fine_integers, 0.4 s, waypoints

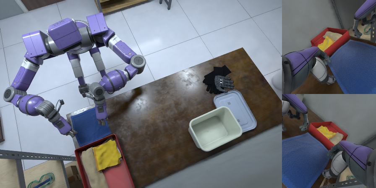R 582 -159 72, 2 5 -100, 95 30 3, 48, tips 15 15 124, 24 78 125, 7 78 125, -10 40 66. L 574 35 72, 3 -4 -100, -99 14 -3, 48, tips 15 -15 124, 24 -78 125, 6 -78 126, -10 -41 66. Base. Camera 907 181 1200, -33 11 -94, 33 95 0
58184,-15889,7163,-18484,-25217,-718,4783,1493,1549,12426,2362,7821,12543,659,7842,12517,-989,3981,6556,57402,3470,7186,20506,-23686,759,4775,1472,-1550,12430,2364,-7808,12549,645,-7840,12552,-984,-4052,6596,0,0,0

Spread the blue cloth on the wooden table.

58429,-14979,3090,-20914,-23196,-878,4906,1496,1473,12426,2362,7892,12543,656,7826,12514,-991,3987,6504,56932,2687,3039,22848,-21346,908,4907,1474,-1464,12430,2362,-7855,12550,644,-7902,12552,-982,-4052,6606,10,1,-1
